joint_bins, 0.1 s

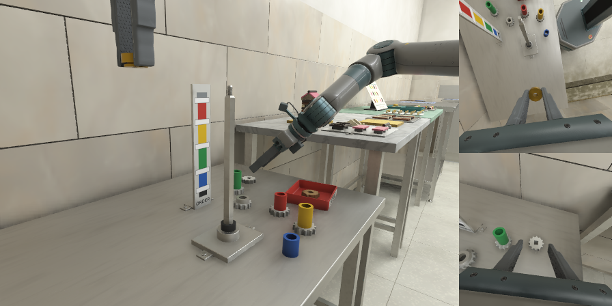R joints 99 39 -124 109 -145 56 98, 742 -231 68, 70 -1 -71, -1 -100 0, 67. L joints 129 34 -126 73 123 -90 106, 681 323 354, 0 0 -100, -97 23 0, 33. Torso joints 584. Base. Camera 385 588 318, 49 -84 -23, -86 -50 1

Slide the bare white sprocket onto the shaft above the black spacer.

123 129 133 123 128 125 121 133 128 128 128 128 128 128 128 2 127 128 128 128
